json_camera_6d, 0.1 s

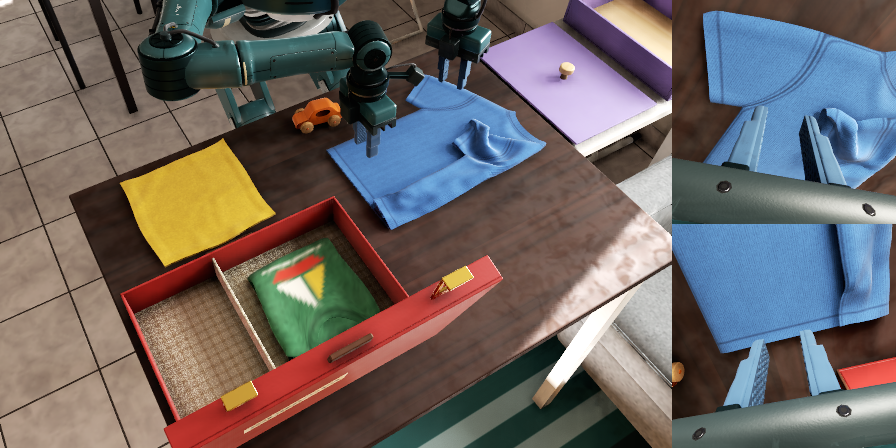R 55 -146 1139, 2 63 78, 50 67 -55, 30. L 231 -289 1249, 4 61 79, 81 44 -38, 31. Base. Camera 924, 0 -59 -81
{"right": {"position": [0.055, -0.146, 1.139], "rotation": [0.863, -0.404, 0.303, 0.505, 0.666, -0.549], "gripper": 0.030}, "left": {"position": [0.231, -0.289, 1.249], "rotation": [0.580, -0.658, 0.480, 0.814, 0.438, -0.383], "gripper": 0.031}, "base": [0.000, 0.000, 0.000]}

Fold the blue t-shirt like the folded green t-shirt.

{"right": {"position": [0.053, -0.147, 1.141], "rotation": [0.863, -0.404, 0.303, 0.505, 0.667, -0.549], "gripper": 0.030}, "left": {"position": [0.229, -0.291, 1.251], "rotation": [0.580, -0.658, 0.480, 0.813, 0.438, -0.384], "gripper": 0.031}, "base": [0.000, 0.000, 0.000]}
